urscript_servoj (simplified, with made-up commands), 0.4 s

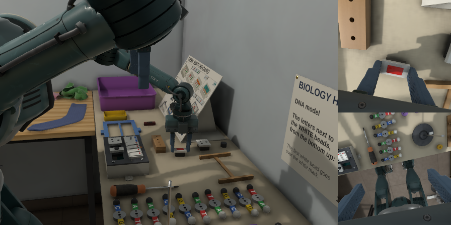R joints 120 25 -86 106 -59 98 -96, 349 -50 389, 0 0 -100, 0 -100 0, 110. L joints 83 37 -110 68 -86 66 112, 551 280 31, 0 0 -100, 99 -15 0, 45. Torso joints 404. Base. Camera 244 -726 562, 24 91 -35, 97 -24 4
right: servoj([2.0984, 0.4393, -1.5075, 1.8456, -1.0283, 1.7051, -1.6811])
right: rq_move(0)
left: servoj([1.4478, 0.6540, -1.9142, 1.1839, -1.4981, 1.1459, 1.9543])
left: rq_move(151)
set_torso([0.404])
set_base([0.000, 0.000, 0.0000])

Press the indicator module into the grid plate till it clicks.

right: servoj([2.0987, 0.4399, -1.5072, 1.8471, -1.0281, 1.7047, -1.6803])
left: servoj([1.4897, 0.6823, -1.9085, 1.2373, -1.4972, 1.1816, 1.9746])
left: rq_move(178)
set_base([0.000, 0.000, -0.0004])
